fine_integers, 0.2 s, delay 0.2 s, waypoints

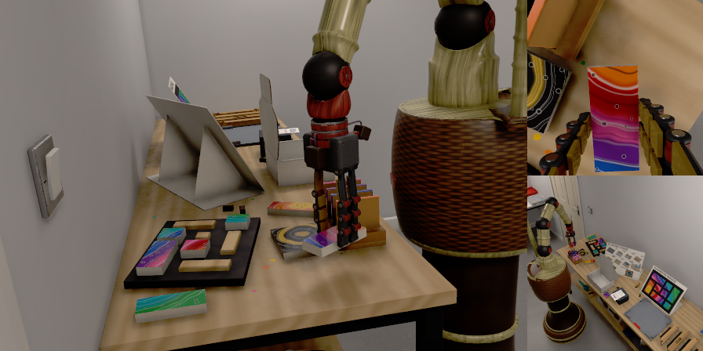R 385 396 927, 0 0 -100, -66 75 0, 49. Base. Camera 451 1271 1307, 6 -95 -29, -100 -4 -8
38505,39561,92679,11056,-29359,-21,4917,0,0,0

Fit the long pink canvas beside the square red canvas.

42775,37267,95664,3200,-31187,55,4030,-9,82,2
